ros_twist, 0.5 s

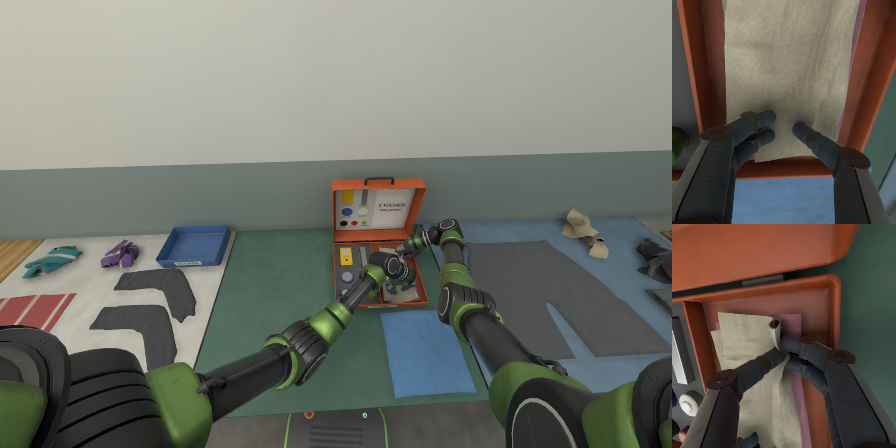R 680 -264 31, 16 27 -95, 10 -96 -26, 0, tips 0 -6 142, 12 5 144, -12 5 144. L 518 -229 30, 7 -11 -99, 8 -99 12, 18, tips 0 18 145, 12 -17 147, -12 -17 146. Base. Camera 113 1 852, 67 3 -75, 4 -100 0

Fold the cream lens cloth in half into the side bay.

right_twist: {linear: {x: 0.000, y: 0.000, z: 0.000}, angular: {x: 0.00, y: 0.00, z: 0.00}}
right_gripper: {position: 0.000}
right_thumb: {thumb_x: 0.000, thumb_y: 0.000, thumb_z: 0.000}
right_index: {index_x: 0.000, index_y: 0.000, index_z: 0.000}
right_middle: {middle_x: 0.000, middle_y: 0.000, middle_z: 0.000}
left_twist: {linear: {x: 0.000, y: 0.001, z: 0.023}, angular: {x: 0.00, y: 0.00, z: 0.00}}
left_gripper: {position: 0.019}
left_thumb: {thumb_x: 0.000, thumb_y: 0.000, thumb_z: 0.000}
left_index: {index_x: 0.000, index_y: 0.000, index_z: 0.000}
left_middle: {middle_x: 0.000, middle_y: 0.004, middle_z: 0.000}
cmd_vel: {linear: {x: 0.000, y: 0.000}, angular: {z: 0.000}}
